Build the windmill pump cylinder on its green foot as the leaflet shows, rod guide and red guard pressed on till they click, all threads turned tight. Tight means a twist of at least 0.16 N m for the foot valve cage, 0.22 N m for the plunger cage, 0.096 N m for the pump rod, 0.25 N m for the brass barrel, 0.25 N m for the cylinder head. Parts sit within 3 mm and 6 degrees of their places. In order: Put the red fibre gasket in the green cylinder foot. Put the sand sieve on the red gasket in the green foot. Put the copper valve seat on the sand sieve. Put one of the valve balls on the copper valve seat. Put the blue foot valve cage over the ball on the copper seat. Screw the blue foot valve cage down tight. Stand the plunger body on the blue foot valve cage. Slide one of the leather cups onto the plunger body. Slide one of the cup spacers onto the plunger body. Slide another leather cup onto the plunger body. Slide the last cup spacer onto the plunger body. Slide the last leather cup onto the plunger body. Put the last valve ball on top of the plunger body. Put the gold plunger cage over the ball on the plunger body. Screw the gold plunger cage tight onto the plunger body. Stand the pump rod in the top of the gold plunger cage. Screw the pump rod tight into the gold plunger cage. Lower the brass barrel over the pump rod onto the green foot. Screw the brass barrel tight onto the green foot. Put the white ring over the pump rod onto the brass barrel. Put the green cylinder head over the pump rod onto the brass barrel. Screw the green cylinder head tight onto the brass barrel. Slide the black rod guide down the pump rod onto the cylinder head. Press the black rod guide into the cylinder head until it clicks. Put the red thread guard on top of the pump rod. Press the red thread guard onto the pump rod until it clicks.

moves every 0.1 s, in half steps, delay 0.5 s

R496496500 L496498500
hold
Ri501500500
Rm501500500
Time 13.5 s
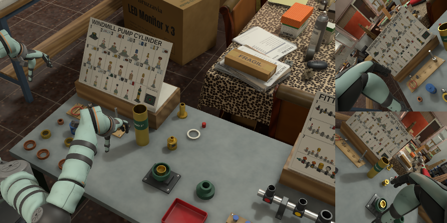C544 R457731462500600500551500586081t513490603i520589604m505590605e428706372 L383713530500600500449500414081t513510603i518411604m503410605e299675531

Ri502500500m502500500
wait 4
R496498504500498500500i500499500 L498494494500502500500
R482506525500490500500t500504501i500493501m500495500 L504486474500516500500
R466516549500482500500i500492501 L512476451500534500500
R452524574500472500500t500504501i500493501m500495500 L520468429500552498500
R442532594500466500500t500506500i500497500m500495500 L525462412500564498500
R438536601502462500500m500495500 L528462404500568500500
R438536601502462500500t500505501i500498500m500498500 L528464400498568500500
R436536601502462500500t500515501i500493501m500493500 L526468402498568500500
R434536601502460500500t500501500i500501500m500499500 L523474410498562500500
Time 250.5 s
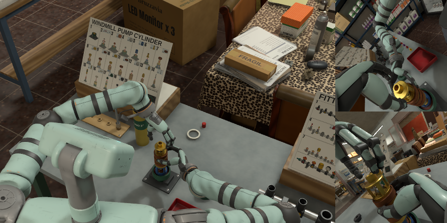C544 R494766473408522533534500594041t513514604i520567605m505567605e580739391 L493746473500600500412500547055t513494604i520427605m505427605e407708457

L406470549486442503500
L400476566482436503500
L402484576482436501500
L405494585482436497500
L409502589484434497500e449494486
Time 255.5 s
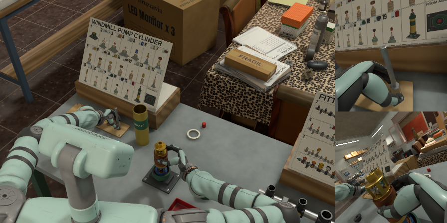C544 R494766473408522533534500594040t513514604i520567605m505567605e580739391 L445793541552585505510500400032t513483604i520438605m505438605e390725456

Lt501490497i499504499
L498494496t501490497i500506498m500505498
L498484496
L496474494
L496462494t501490497i499505499
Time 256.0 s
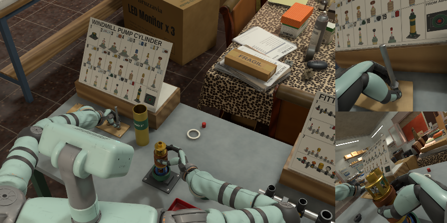C544 R494766473408522533534500594040t513514604i520567605m505567605e580739391 L445793541552585505510500400016t513475604i520446605m505446605e390725456

L497454492
L491456483500504500500m499505499
L488458473500510500500e468462499
L496444448500518500500
L507426418500526500500
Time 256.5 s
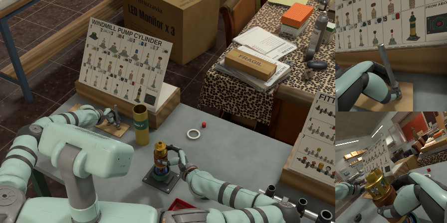C544 R494766473408522533534500594040t514514604i520567605m506567605e580739391 L445791541552585505510500401014t513474604i520447604m506447604e389723457

L522418405498528500500t501489497i499507498
L536422403498530500500
L546428401498530500500
L552430404498530500500e487452487
L558434406498532500500e501452490
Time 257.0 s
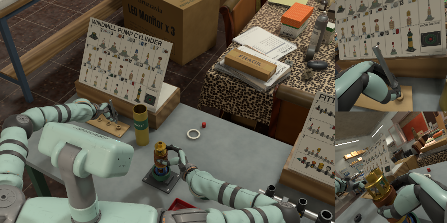C544 R494766473408522533533500594040t514514604i520567605m506567605e580739391 L444779535552585502503500400013t513473604i520447605m505448604e381710457

L562436407498530500500e504460494
L566438407500530500500e510470495
L569440409500530500500e522470498
L575444414498530500500e536474503
L581448418498530500500
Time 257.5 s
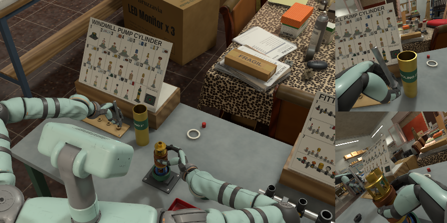C544 R494766473408522533534500594040t513514604i520567605m506567605e580739391 L453759510551585488476501403013t512473604i520447605m505448604e370693452

L586454427500530498500m500505498
L585466441500528498500
L567482469498520500500
L543498491498512500500
L518500499
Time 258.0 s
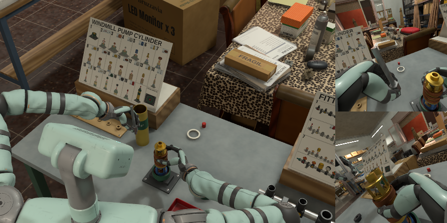C544 R494766473408522533534500594040t514514604i520567605m506567605e580739391 L472743486545586474450500413013t512473604i520447605m505448604e375682450

L502500500
L498508498502500498500
L498516496
L496510496
hold
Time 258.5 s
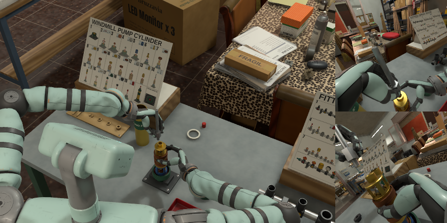C544 R494766473408522533534500594040t514514604i520567605m506567605e580739391 L492737474538585464433499426013t512473604i520447605m505448604e388684454

hold
L498496498
hold
L498498496e491538509
Le487574517
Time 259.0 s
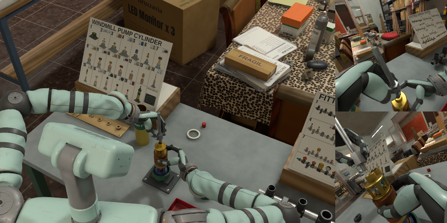C544 R494766473408522533534500594040t514514604i520567605m506567605e580739391 L492740474539585465433500426013t512473604i520447605m505448604e389686454

Le487586515
Le495592512
Le502596506
Le510596501
Le518596495
Le527596490
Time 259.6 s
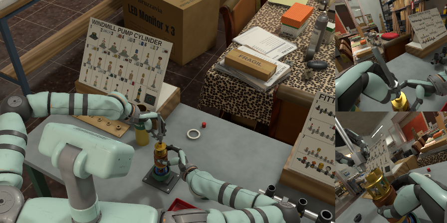C544 R494766473408522533534500594040t514514604i520567605m506567605e580739391 L493740474538585465433500426013t512473604i520447605m505448604e387693456

Le527574488
hold
hold
hold
L496496496510500501500
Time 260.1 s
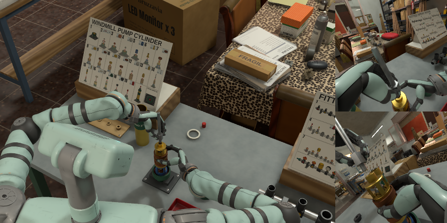C544 R494766473408522533534500594040t514514604i520567605m506567605e580739391 L492740474539585465433500426013t512473604i520447605m505448604e388719457

L496498496518500503500
L498498494522500504500
L498498494520500504500
L496498496512500501500
Rt501519496m498490498
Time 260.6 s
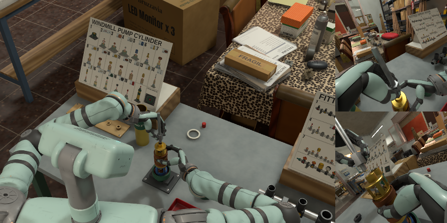C544 R494766473408522533534500594040t514514604i520567605m506567605e580739391 L492740474539585465433500426013t512473604i520447605m505448604e391728456

hold
hold
Lt503489497
hold
L498498498
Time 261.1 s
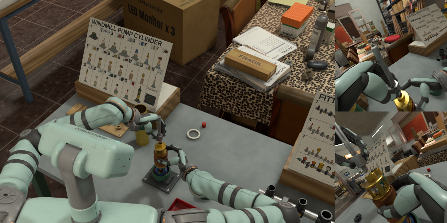C544 R494766473408522533534500594040t514514604i520567605m506567605e580739391 L492740474536591479433510427013t512473604i520447605m505448604e391728456

hold
hold
L496496498
hold
hold
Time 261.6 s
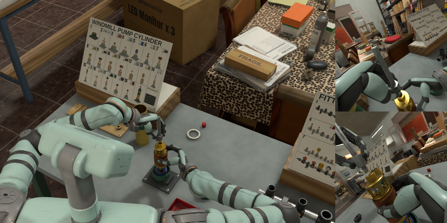C544 R494766473408522533534500594040t514514604i520567605m505567605e580739391 L492741474537591480433511427013t513473604i520447605m505448604e390728456

L498496498502500498500
L498498498502500496500
L496504498
L496508498
L498508498
L498508498t500489497
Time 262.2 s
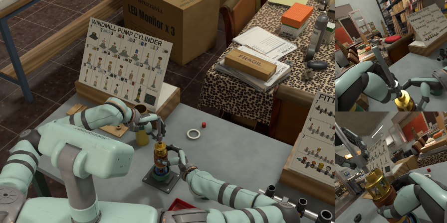C544 R494766473408522533534500594040t514514604i520567605m505567605e580739391 L492741474537591480433511427013t513473604i520447605m505449604e390728455

hold
hold
hold
L496498498
L496498498500506500500
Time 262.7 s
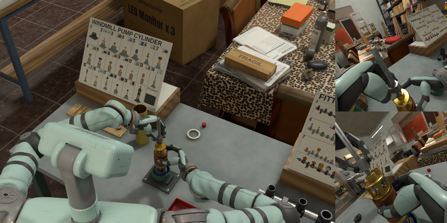C544 R494766473408522533534500594040t514514604i520567605m505567605e580739391 L492743474538590480433512427013t514473604i520447605m505449604e390730455

L498498500500528500500
L500498502500552500500e516508499
L500498502502562500500
L500498502500564500500
L500498502500566500500
L500498502500566498500
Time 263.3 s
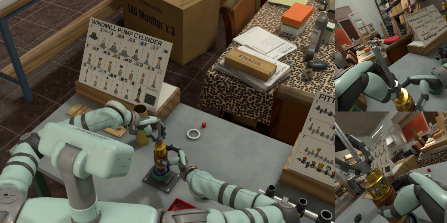C544 R494766473408522533534500594040t513514604i520567605m505567605e580739391 L492744474537590478429512430013t513473604i520447605m505449604e390731455

L502498500500564498500
L502498500500560500500
L498498498502538500500
Rt500519496m501489498 Lt498490497m500505498
hold
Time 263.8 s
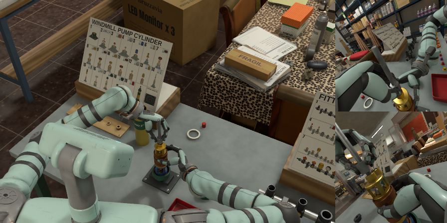C544 R494766473408522533534500594040t514514604i520567605m505567605e580739391 L492744474518590461402512482013t514473604i520447605m505448604e399730455

L496498498500500500500
hold
hold
L498496498
L496496498
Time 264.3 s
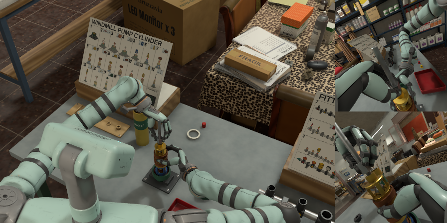C544 R494766473408522533534500594040t514514604i520567605m505567605e580739391 L492744474505590457402513517013t513473604i520447605m505448604e413724454

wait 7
Lt499493497i499506498m500504498
Lt500497499i500502499m500501499
Lt500501500i500499500m500499500
Lt500501500i500499500m500498500
Lt500502500i500498500m500498500
Lt500503500i500498500m500497500
Lt500507500i500494500m500494500
Lt500507500i500494500m500494501
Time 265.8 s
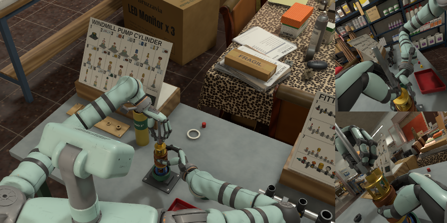C544 R494766473408522533534500594040t514514604i520567605m506567605e580739391 L492744474504590457402513517014t513473604i520446605m505448604e413724454

Lt500506500i500496500m500495501
hold
L500496494498500502500
L515498487489496515500m501499500
L527500486480492528500
L516500499486490521500
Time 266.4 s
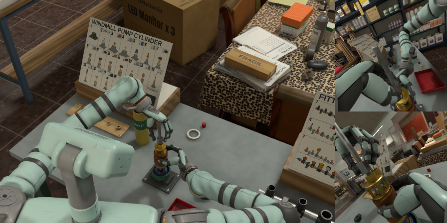C544 R494766473408522533534500594040t514514604i520567605m506567605e580739391 L492744474504590457402513517028t513481604i520439605m505441605e413724454

L501498514495488508500
L500496520500488500500t500497500
L501496518502488498500
L467496513502488500500t500496500
L433498507500488500500t500496500
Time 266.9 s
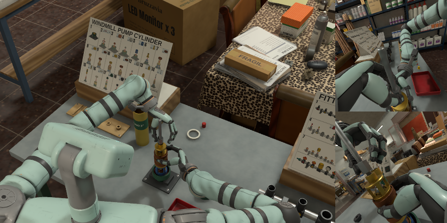C544 R494766473408522533534500594040t514514604i520567605m506567605e580739391 L496744473494586449401501513034t513485604i520439605m506439605e420719453

L451498490500488498500t500499500
L488496471500490500500
L503498462500490500500t500501500
L505498462500490500500i500502500
L526498482498490500500
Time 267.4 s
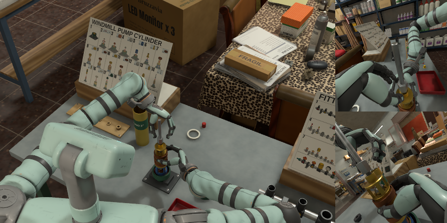C544 R494766473408522533534500594040t514514604i520567605m506566605e580739391 L492744478499585448400500501032t513483604i520439605m506439605e419718453

L546498506498488500500
L529498516500488500500
L500498520500488498500
L496496522500488498500i500499500
L496496520502488500500t499497500
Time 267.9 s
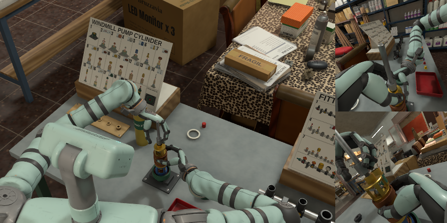C544 R494766473408522533534500594040t513514604i520566605m506566605e580739391 L491744472505586448400500490033t513483604i520438605m506437605e405725456

L465496507502488500500t499495499
L433496491500490500500
L454498478500490500500t500499500
L496496472500488498500
L513498465500490500500i500502500
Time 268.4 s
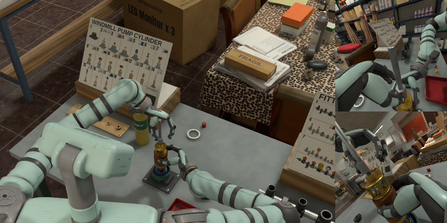C544 R494766473408522533534500594040t514514604i520567605m506566605e580739391 L496744477511585449402500479036t513486605i520439605m506438605e410724455

L515498465498490500500
Rt502519496i499489499m498490497 L531498490498490500500i500503500
L543498517500490500500
L522498526500488500500
L492498519500488500500
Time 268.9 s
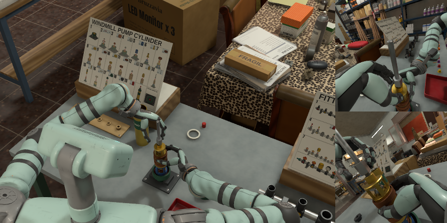C544 R494765473408522533533500594040t513514604i520566605m506566605e580739391 L488744475517585451405501469033t513482604i520436605m506438605e397727456

L488496521502488498500i500499500
L490496521502488498500
L464496499500488500500t499496499
L438498473500488500500t499495499
L461498467500490500500t500499500
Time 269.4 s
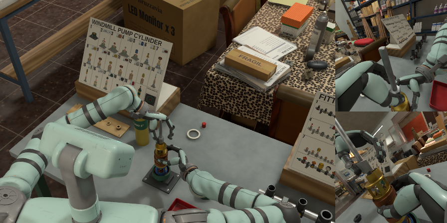C544 R494766473408522533534500594040t514515604i520567606m505566605e580739391 L496745475522585452409499458035t514486605i520439605m506438605e401726456

R496496496500500500500 L504496472500490500500
L522498470500490500500i500502500
L522498470500490500500
L530496498500490500500i500503500
L536496529500490500500
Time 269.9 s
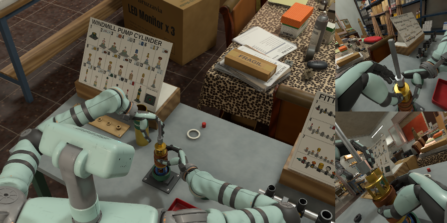C544 R494766473408522533534500594039t514515604i520567606m505566605e580739391 L487745476528585456415500447032t512482604i520437606m506438605e391728456

L514498529500488500500
L489496517500488500500
L482496519500488500500i500499500
L486498519500488500500t499496499
L465498489500488500500t498494499
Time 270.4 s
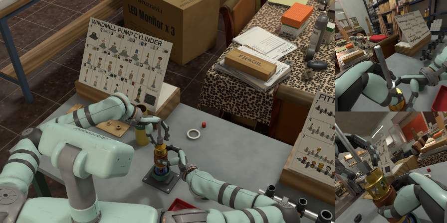C544 R494766473408522533534500594039t513515604i520567606m505566605e580739391 L494744473532585459421500439032t513483605i520439606m506438605e392727456

L443498457502490500500
L469496461502490500500t500498500
L510496477500490500500
L528498476498490500500t501501500i500502499
L530498476500490500500i501503499
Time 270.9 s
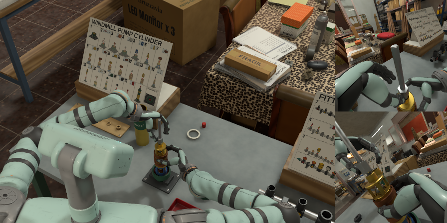C544 R494766473408522533534500594039t513515604i520567606m505567605e580739391 L493745478536585462428499430035t513486605i520438606m506438605e393726456

L529498508500488500500t500501500
L525496538500488500500i500501500
L503496532500490500500
L481498515500488500500
L477498514502488498500t499496500
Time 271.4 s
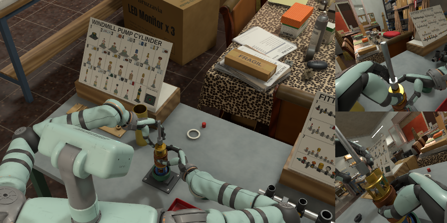C544 R494766473408522533534500594039t513515604i520567606m505567605e580739391 L491745471540585467436500423033t513482604i520437605m506437605e386726456

L485498517502490498500
Ri498487497m500489497 L491498493500494500500t498494499
L493498465t498492499
L494496469
L497496486t500499500
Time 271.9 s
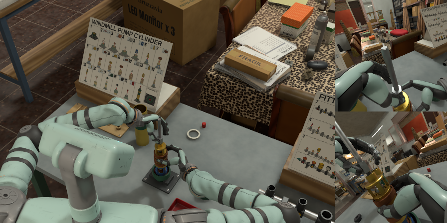C544 R494766473408522533534500594039t514515604i520567606m505567605e580739391 L493745477544585471445499416036t514487605i520439605m506438605e390724456

L498496494500500500500t501502500
hold
hold
L513496507
L525494516
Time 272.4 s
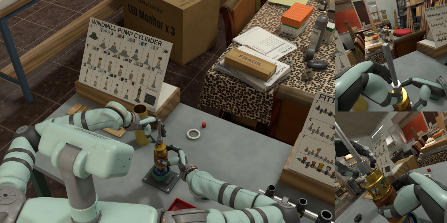C544 R494766473408522533534500594039t513515604i519567605m505567605e580739391 L492745474545585473448500414030t512481604i520439605m506438605e388725456

L507494513
L483496507t500497500
L479496512t500495500
L483496515t499494500
L467496483t498493500
L454498450t498492499
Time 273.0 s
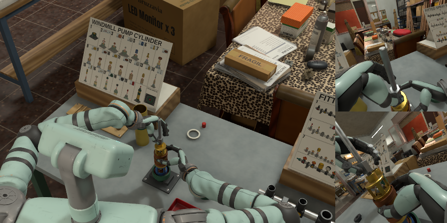C544 R494766473408522533534500594039t514515604i519567605m505567605e580739391 L495745476545585472448499414035t513486604i520439605m506438605e391724457

L479498456t499498499
L516498481t500501500
L531498484i500501500
L529498482
Rt501518496i500488499m500490498 L525496512
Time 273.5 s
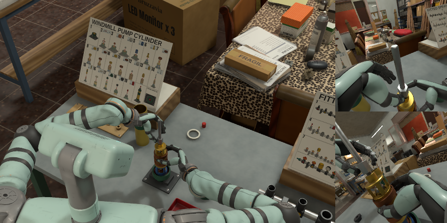C544 R494766473408522533534500594039t514515604i519567605m505567605e580739391 L490744477545585473449500414033t513484605i520439605m506438605e386724456

L521496542
L501496534
L481496513
L479496514
L483496517t499496499
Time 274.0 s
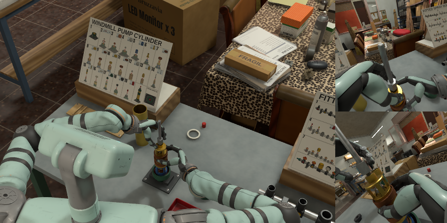C544 R494766473408522533534500594039t513515604i519567605m505566604e580739391 L492745471545585473449500414032t512482604i520438605m506438605e388724456

L467498483t499494499
L454498450t499493499
L479496456t499497500
L514498481t500501500
L529498484
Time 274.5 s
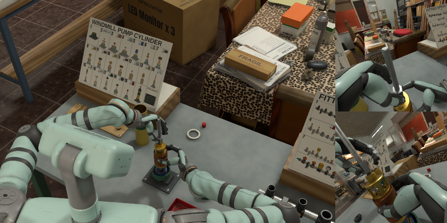C544 R494766473408522533534500594039t514516604i521568606m505567605e580739391 L493744478545585473448500414036t514487605i520438605m506438605e389724456

L529498484
L527498512
L521496540
L499496534
L481496515
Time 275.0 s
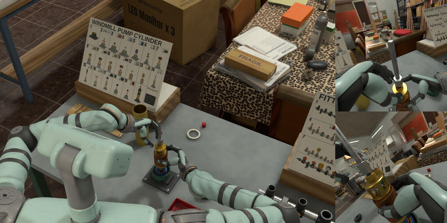C544 R494765473408522533534500594039t512515604i521567606m506567605e580739391 L489744472545585473449500414031t512482604i520437605m506438605e385724456

L479496514t499497500
L483496515t497495500
L467496483t497493500
L454498450t498492499
L479498458t500497499
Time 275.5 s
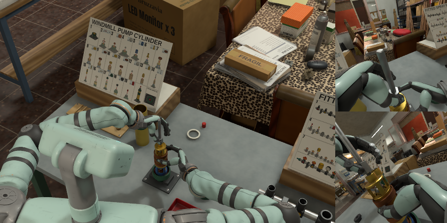C544 R494766473408522533534500594039t514515604i521567606m506567605e580739391 L495745476545585472448499415035t514486605i520438605m506438605e391724457

L516496481t501501500
L531498484
L529498482
L525496512
L521496542
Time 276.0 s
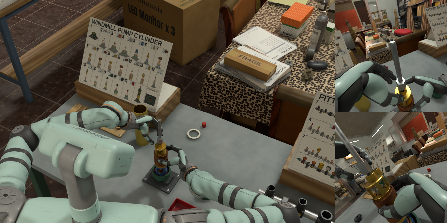C544 R494766473408522533534500594039t514515604i521567606m506567605e580739391 L488745474545585473449500414031t512482605i520438605m506438605e383724456

L499498536
L481496515
L479496514
L483496515t497495499
L467496483
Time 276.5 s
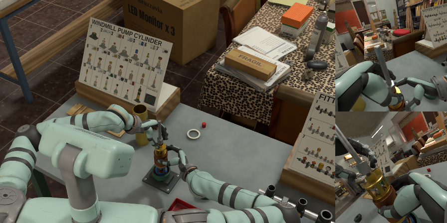C544 R494766473408522533534500594039t513515604i521566606m506567605e580739391 L494745472545585473448500414032t513483605i520438605m506438605e390724456

L454496450t497492499
L477498458t499497500
L514498481t501500500
L531498482t501502500
Rt503518497i498488498 L529498482
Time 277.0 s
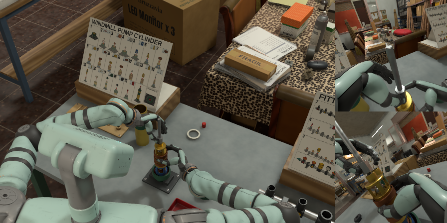C544 R494766473408522533534500594039t514515604i521567606m505567605e580739391 L493745478545585473448500414037t515488605i520438605m506438605e389724456

L527496512
L521496542
L499496534
L481496515
R496496496 L479496514t499497500
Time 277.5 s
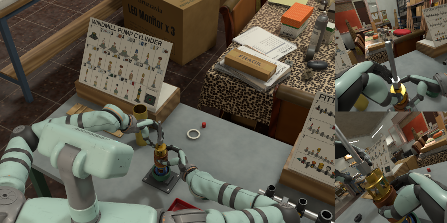C544 R494766473408522533534500594039t513515604i521566606m506567605e580739391 L491745471545585473449500414032t512482604i520437605m506438605e386724456

L485496517t498496500
L491496493t498494500
L493498465t498492499
L494498469
Lt500499500
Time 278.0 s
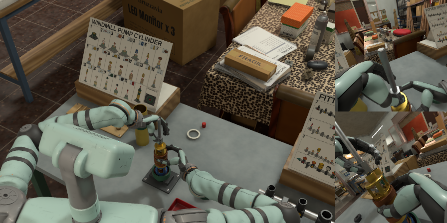C544 R494766473408522533534500594039t514515605i520567606m506567605e580739391 L494745477545585472448499414036t514486605i520438605m506438605e390724457

L496496496
Lt500502500
L500496498
L513496507
L525496514t501501500
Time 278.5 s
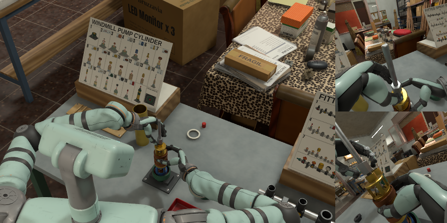C544 R494766473408522533534500594039t514515605i520567605m506567605e580739391 L492745474545585473448500414030t512481604i520438605m506438605e388724456

L507496511
Rt500518496 L483496507t501497500
L479496512t501495500
L481496515t500494500
L467498483t499493500
L456498450t499493499
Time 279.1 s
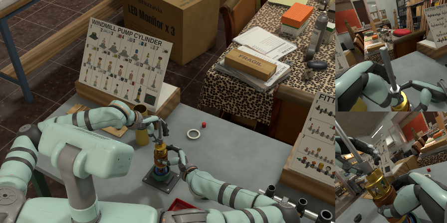C544 R494766473408522533534500594039t514515605i520567605m505567605e580739391 L495745476545585472448499414035t512486604i520438605m506438605e391723457

L479496458t499498499
L514496481t500501500
L529498482
L529498482
L527498512t500501500
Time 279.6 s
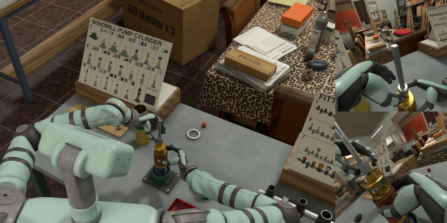C544 R494766473408522533534500594039t514515605i520567605m505567605e580739391 L490745477545585473448500414033t513484605i520438605m506438605e386724456

L521496542
L501496534
L481496515
L479496514
L483496515t498495499
